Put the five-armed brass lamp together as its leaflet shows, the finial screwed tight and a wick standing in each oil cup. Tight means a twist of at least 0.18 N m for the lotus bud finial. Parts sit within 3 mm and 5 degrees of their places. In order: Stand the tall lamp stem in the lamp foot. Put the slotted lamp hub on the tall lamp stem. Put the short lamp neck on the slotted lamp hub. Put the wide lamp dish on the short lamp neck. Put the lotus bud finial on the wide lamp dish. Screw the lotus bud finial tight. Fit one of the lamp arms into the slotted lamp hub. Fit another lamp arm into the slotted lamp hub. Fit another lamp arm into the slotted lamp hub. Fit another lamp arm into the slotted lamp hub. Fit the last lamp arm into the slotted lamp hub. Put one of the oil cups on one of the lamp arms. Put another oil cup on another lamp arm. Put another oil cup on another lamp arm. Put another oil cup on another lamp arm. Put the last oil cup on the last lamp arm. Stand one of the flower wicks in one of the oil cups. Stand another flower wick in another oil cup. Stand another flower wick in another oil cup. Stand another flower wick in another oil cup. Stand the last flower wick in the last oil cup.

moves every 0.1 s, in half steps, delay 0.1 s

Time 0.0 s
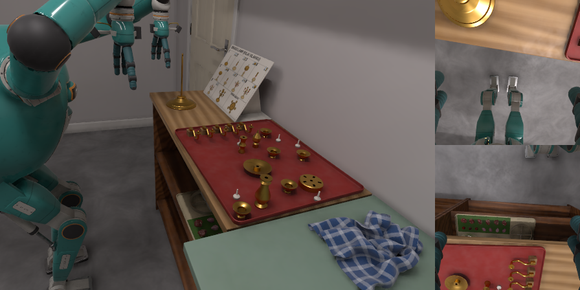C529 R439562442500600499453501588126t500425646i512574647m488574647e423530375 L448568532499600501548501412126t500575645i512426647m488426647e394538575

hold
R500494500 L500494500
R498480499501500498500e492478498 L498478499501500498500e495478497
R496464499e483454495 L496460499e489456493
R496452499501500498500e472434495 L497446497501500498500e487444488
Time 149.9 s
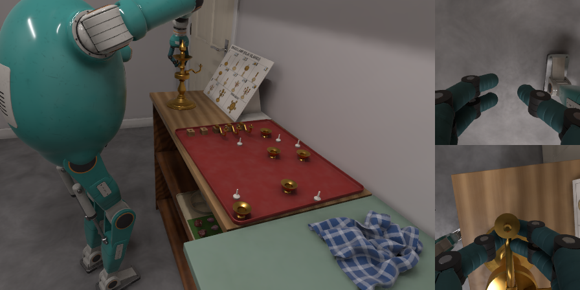C529 R458584592496598521595497531002t500490645i512510646m488510646e477508509 L348727567500600500570500428020t500519646i512482647m488482647e325599582

R500504500501500501500
R499508501503500503500
R499510501
R500510500
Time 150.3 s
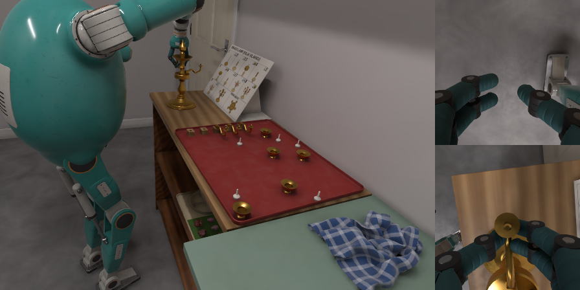C529 R458585592494597522595498531002t500490645i512510646m488510646e477509509 L348727567500600500570500428020t500519646i512482647m488482647e325599582

R500510500
R499510501t500511495i500489495m500492496
Rt500504499i500496499m500497499
R500502500t500499500i500501500m500501500
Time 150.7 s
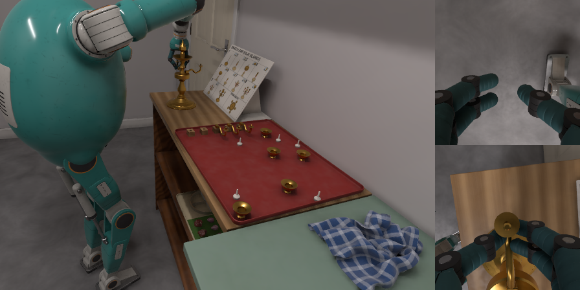C529 R458588593494597522595498531003t500490645i512510647m488510646e477510509 L348727567500600500570500428020t500519646i512482647m488482647e325599582

Rt500498500i500502500m500502500
Rt500497499i500503499m500503500
Rt500496500i500504500m500504500
Rt500491500i500509500m500509501
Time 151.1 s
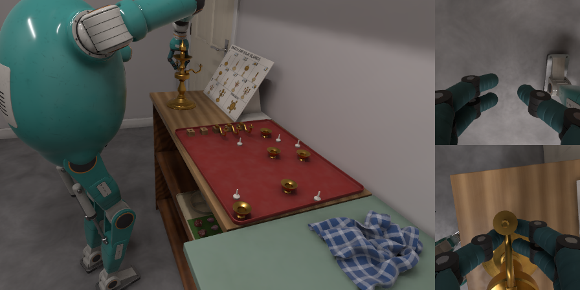C529 R458588593494597523595498531008t500487645i512512646m488513646e478510509 L348727567500600500570500428020t500519646i512482647m488482647e325599582

Rt500492500i500508500
hold
hold
Rt500499500
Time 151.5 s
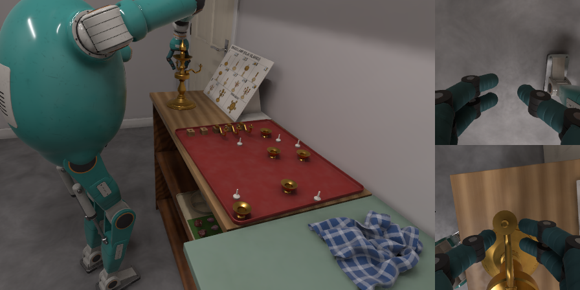C529 R458588592494597523595498531025t500479645i512520646m488521647e478510509 L348727567500600500570500428020t500519646i512482647m488482647e325599582

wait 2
R500478500t500499500i500501500
R500452500m500501500
R499422499500498500500t500499500i500501500e493458490
R499404499500494500500e489452488
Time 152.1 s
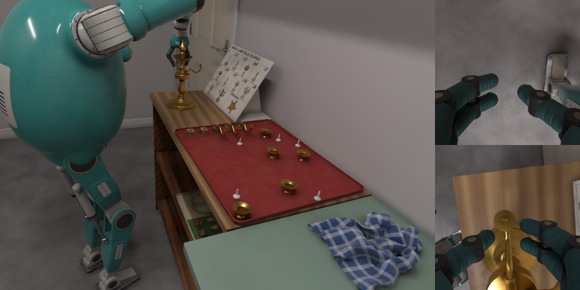C529 R458582593494597523595498531027t500478646i512521646m488521647e478508508 L348727567500600500570500428020t500519646i512482647m488482647e325599582

R496404493501488499500e493458484
R489418486501478499500e499466482
R477452464499466499500e512472475
R463482441500456497500
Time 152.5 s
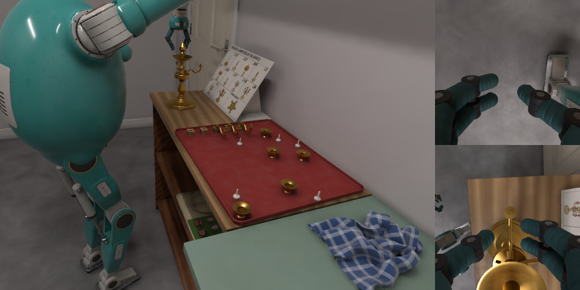C529 R457562591493597523591497541028t500477646i512522646m488522647e476498504 L348727567500600500570500428020t500519646i512482647m488482647e325598582

R448494420502446496500
R440496408502436496500
R447504404501432499500e535496450
R462512403501430499500e538504450
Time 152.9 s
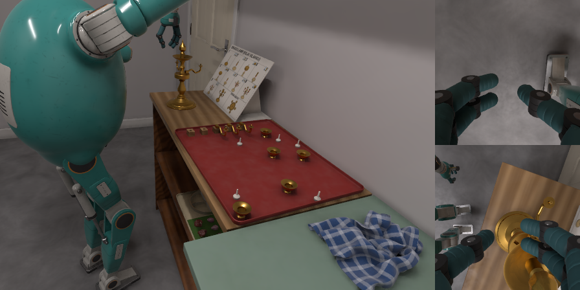C529 R446560574487597519568495573028t500477646i512522646m488522647e483494495 L348727567500600500570500428020t500519646i512482647m488482647e325599583

R491520406503428497500e544518447
R523534411501428499500t500501500i500499500m500499500e552534445
R551538418501428499500
R570546422501430499500
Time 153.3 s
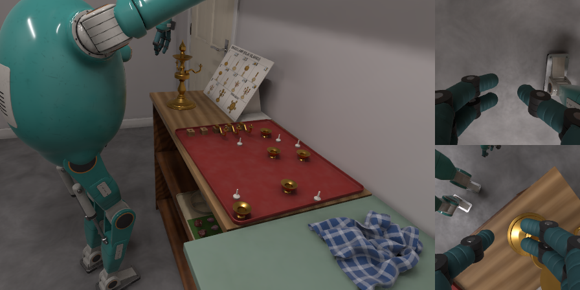C529 R443564553480597512519492598027t500477646i512522646m488522647e493497482 L348727567500600500570500428020t500519646i512482647m488482647e325599582

R578546425503432497500
R579548427503432497500e535542430
R581548428504432499500e528538431
R581548428503432500500e521536433
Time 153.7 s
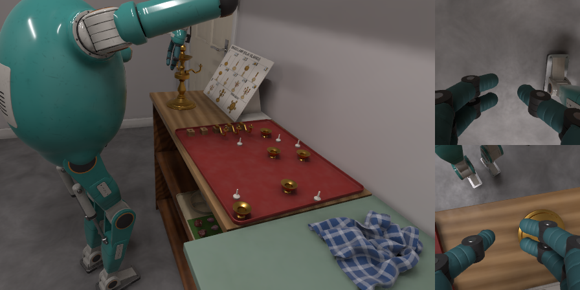C529 R460574536477597502467490594026t500478645i512521646m488521647e503508467 L348727567500600500570500428020t500519646i512482647m488482647e325599583

R579548427503430500500e517534437
R579548427504430499500e511528439
R579550427501432499500e508528442
R579544427503432500500e504522446
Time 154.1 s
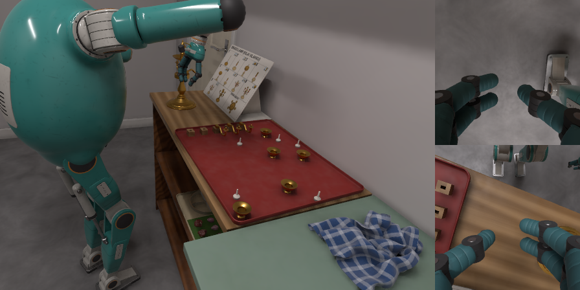C529 R478585520477597492425487565026t500478645i512521646m488521647e507516452 L348727567500600500570500428020t500519646i512482647m488482647e325599583

R579548427501432501500e501520449
R578550425501432501500t500501500m500499500e500520453
R579544427503430500500e497514453
R575546428500432500500
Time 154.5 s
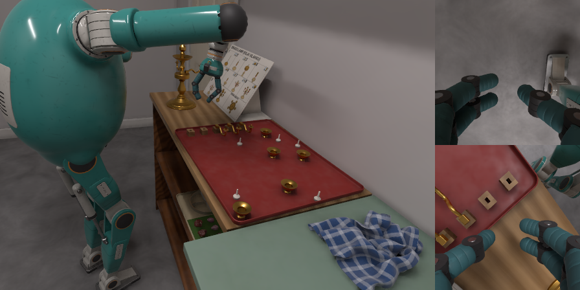C529 R495595503482597483403485519026t500478645i512521646m488521647e508521440 L348727567500600500570500428020t500519646i512482647m488482647e325599583

R568540435500440500500
R556534446500448500500
R542526463500462500500
R527516477500476500500
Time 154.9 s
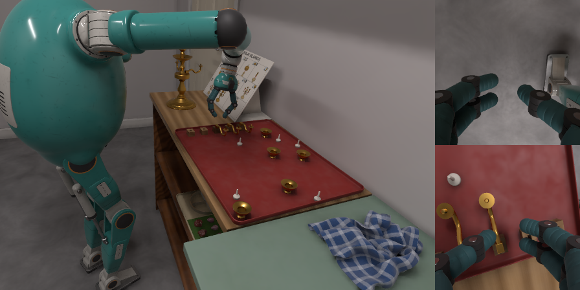C529 R510604489489597477405483474024t500479645i512521646m488520647e507524431 L348727567500600500570500428020t500519646i512482647m488482647e325599583

R512508489
R503502497
hold
hold
R499516501
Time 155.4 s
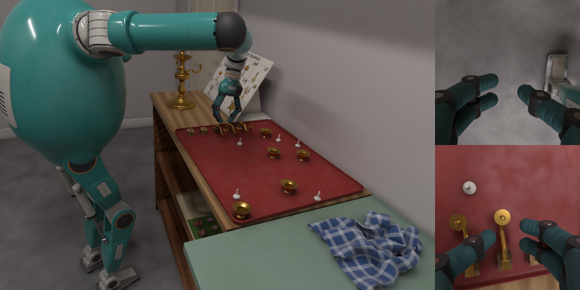C529 R514606485491597476408483464024t500479645i512521646m488520647e507524430 L348727567500600500570500428020t500519646i512482647m488482647e325599583

R500534503
R500546503
R500550500
R500546500e504516513
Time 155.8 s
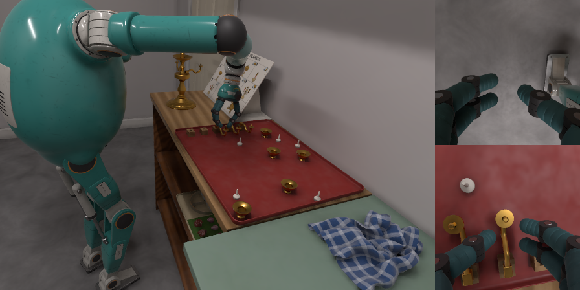C529 R514613486491597476408483464024t500479645i512521646m488520647e507527431 L348727567500600500570500428020t500519646i512482647m488482647e325599583

R500538500
R500520500
hold
R500500500
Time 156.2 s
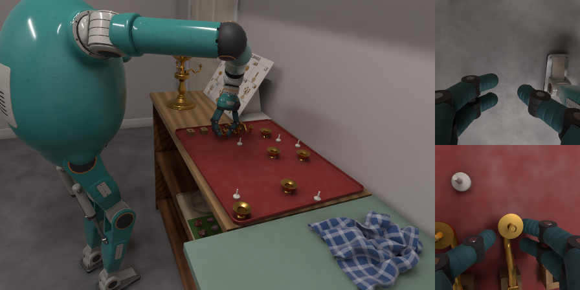C529 R514621486491597476408483464024t500479645i512521646m488520647e508531433 L348727567500600500570500428020t500519646i512482647m488482647e325599583

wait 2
R499502501500498500500
Rt500504500i500496500m500495500
Rt500505500
Rt500505500i500495500m500495500
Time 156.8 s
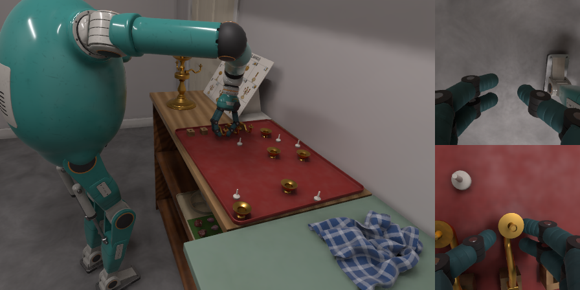C529 R514621486492597476409483463023t500480645i512520646m488519647e508531434 L348727567500600500570500428020t500519646i512482647m488482647e325599583

Rt500505500i500495500m500494500
Rt500505500i500495500m500495500
Rt500505500i500495500m500494500
Rt500505500i500495500m500494500
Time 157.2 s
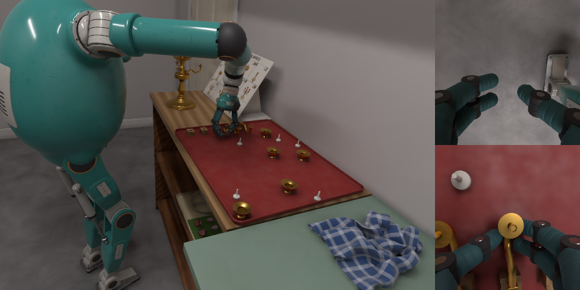C529 R514621486492597476409483463010t500487645i512514646m488512647e508531434 L348727567500600500570500428020t500519646i512482647m488482647e325599583

Rt500501500i500495500m500499500
Ri500495500
R500502500503500497500t500507497i500496498m500493497
R500502500506500497500t500514494i500493496m500489495
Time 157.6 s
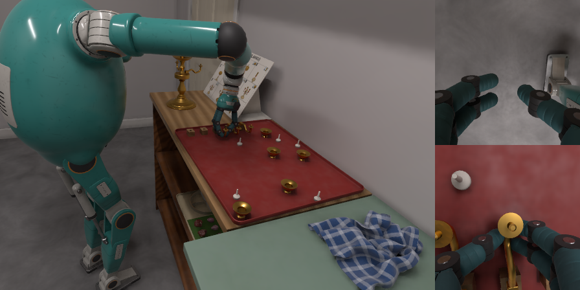C529 R514621486492597476409483463006t500488646i512510647m488511648e508531434 L348727567500600500570500428020t500519646i512482647m488482647e325599583

R500502500508500500500t500518492i500489495m500485494
R501500499508500503500i500489495
R500498500t500516492
R500496500
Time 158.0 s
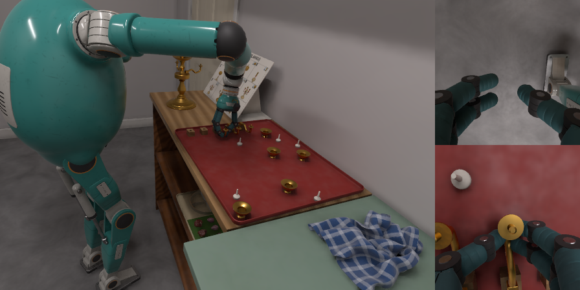C529 R514621486492598481409485462003t500490645i512510646m488510647e507530431 L348727567500600500570500428020t500519646i512482647m488482647e325599583

R500492500
R500490500
R500488500
R500488500
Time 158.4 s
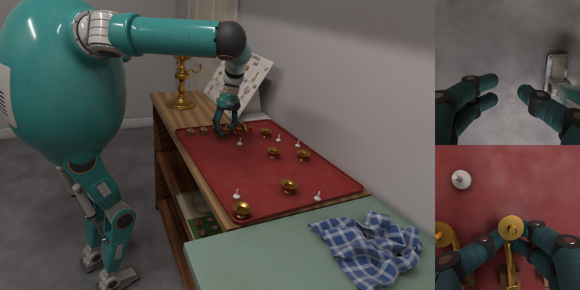C529 R514620486491598481409485462003t500490645i512510646m488509647e507530430 L348727567500600500570500428020t500519646i512482647m488482647e325599583

R500488500
R500488500
R500488500
R500490500
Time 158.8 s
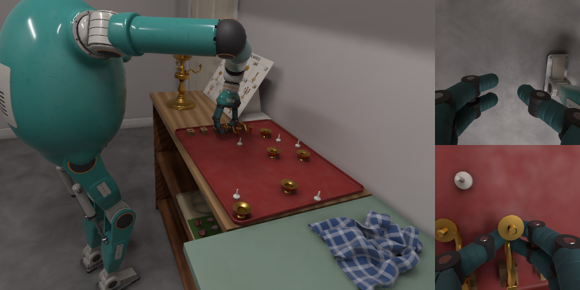C529 R514617486492598481409485462003t500490645i512510646m488509647e507528429 L348727567500600500570500428020t500519646i512482647m488482647e325599583

R500490500
R500490500
hold
hold
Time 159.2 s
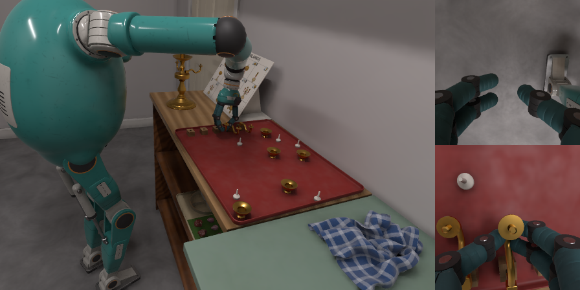C529 R514615486492598482409485462003t500490645i512510646m488509647e507527429 L348727567500600500570500428020t500519646i512482647m488482647e325599583

hold
R494488517499496499500
R485472536499492499500
R476454559497486500500
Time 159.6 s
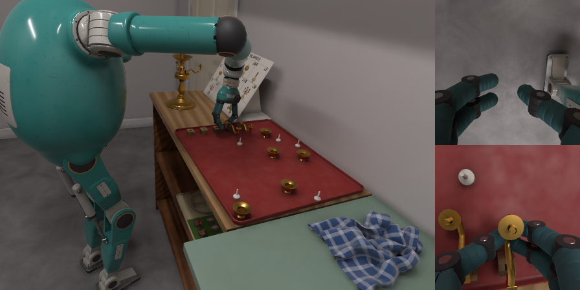C529 R513613488493598481409485460003t500490645i512510646m488509647e507527430 L348727567500600500570500428020t500519646i512482647m488482647e325599583

R467440576497482500500
R464432587496480498500e505478578
R463430591496478498500e502474586
R463432594497478497500e497478592
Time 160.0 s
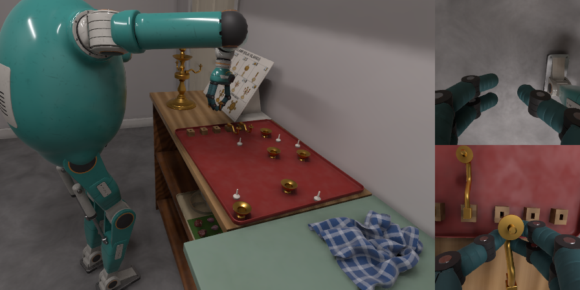C529 R506599505497597478416485448003t500490645i512510646m488509647e509524443 L348727567500600500570500428020t500519646i512482647m488482647e325599583

R458442595497478497500e492484596
R458446601497476497500e482482603
R457458605497476500500e475488610
R455466609499478499500e465492611
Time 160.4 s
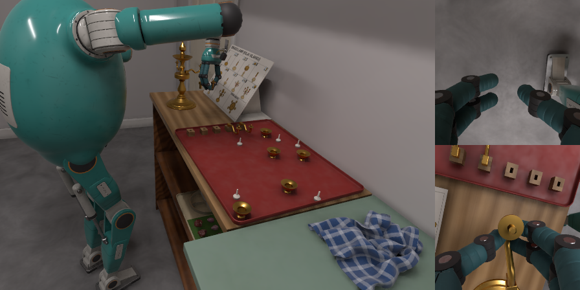C529 R497586527503597475426485434003t500490645i512510646m488509647e507520465 L348727567500600500570500428020t500519646i512482647m488482647e325599583

R455478609499478496500e457498611
R457480605499478496500e448498605
R460486597500480497500e443500596
R469492574500486497500e452500571
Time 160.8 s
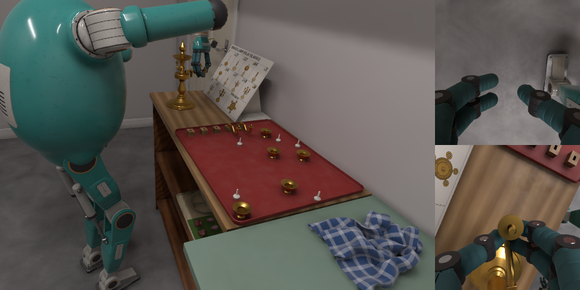C529 R488581551509596474438485423003t500490645i512510646m488509647e497519489 L348727567500600500570500428020t500519646i512482647m488482647e325599583

R479494548500490497500
R491500522
hold
hold
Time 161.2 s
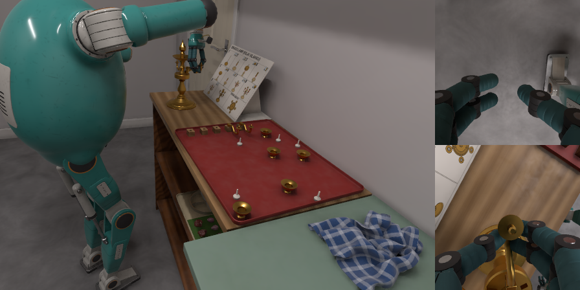C529 R484580560512596474442486420003t500490645i512510646m488509647e489519501 L348727567500600500570500428020t500519646i512482647m488482647e325599583

hold
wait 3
R500502500
hold
hold
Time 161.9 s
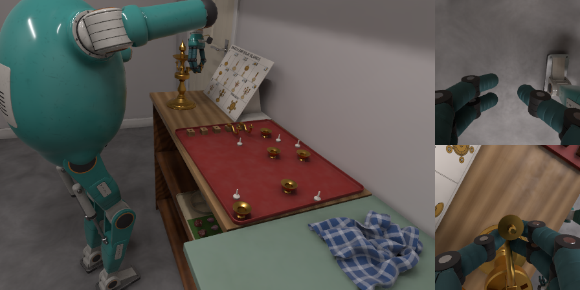C529 R484580560512596475442486420003t500490645i512510646m488509647e489519501 L348727567500600500570500428020t500519646i512482647m488482647e325599583

hold
R494502506500498500500
R489504508
R491506505501498499500
R499506501
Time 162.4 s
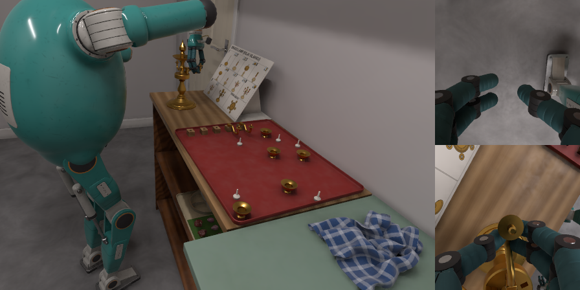C529 R483581561512596475443486419003t500490645i512510646m488509647e488520502 L348727567500600500570500428020t500519646i512482647m488482647e325599583

R503506500
R501504501
R500502503
R501502504
